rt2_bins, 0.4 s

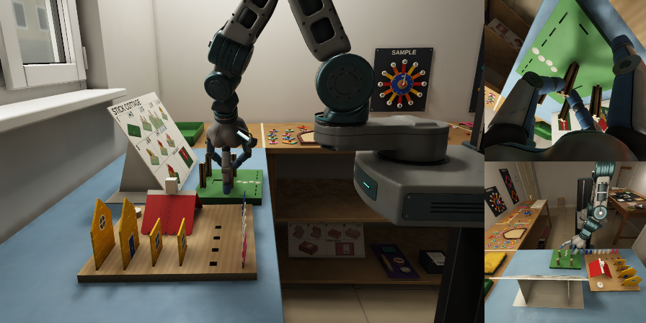R 484 -150 97, 1 -44 -90, 100 0 1, 10, tips 0 -14 156, 97 0 156, 0 15 157, -97 0 156. Base. Camera 376 774 382, 8 -95 -29, -100 -8 -1

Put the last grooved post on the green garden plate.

0 128 128 123 128 128 128 255 128 128 128 128 128 128 128 128 128 128 128 128 128 128 128
